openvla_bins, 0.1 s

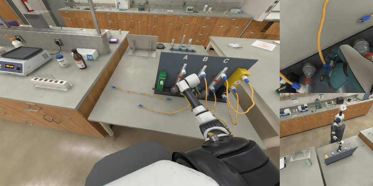R 467 -11 766, 88 2 48, -42 50 75, 3, tips 19 33 106, 19 59 107, 7 45 63, -10 42 56, -22 42 51. Base. Head -19 49. Camera 708, 0 -64 -77

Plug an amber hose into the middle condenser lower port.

128 128 128 128 128 128 0 128 128 128 128 128 128 128 128 128 128 128 128 128 128 128 128 128 128 128 128
